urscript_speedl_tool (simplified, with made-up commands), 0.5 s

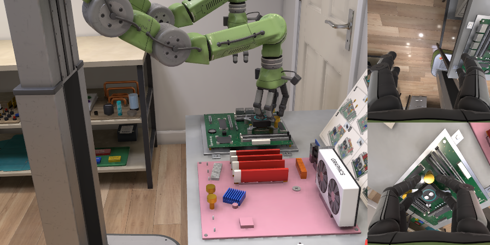R 241 517 1200, 4 100 2, -66 4 -75, 29, tips 18 -23 147, 18 23 147, -18 23 146, -18 -22 146. L 174 420 1534, 0 100 0, 6 0 -100, 126, tips 18 74 147, 18 -74 147, -18 -74 147, -18 74 147. Base. Camera 588, -2 41 91, 100 4 0

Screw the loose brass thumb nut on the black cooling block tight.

right: speedl(in_tool([0.018, 0.030, 0.000, -0.02, -0.06, -2.16]), a=5)
right: rq_move(195)
right: set_thumb([0.000, 0.000, 0.000])
right: set_index([0.000, 0.000, 0.000])
right: set_middle([0.000, 0.000, 0.000])
right: set_ring([0.000, 0.000, 0.000])
left: speedl(in_tool([0.000, 0.000, 0.000, 0.00, 0.00, 0.00]), a=5)
left: rq_move(0)
left: set_thumb([0.000, 0.000, 0.000])
left: set_index([0.000, 0.000, 0.000])
left: set_middle([0.000, 0.000, 0.000])
left: set_ring([0.000, 0.000, 0.000])
set_base([0.000, 0.000, 0.000])
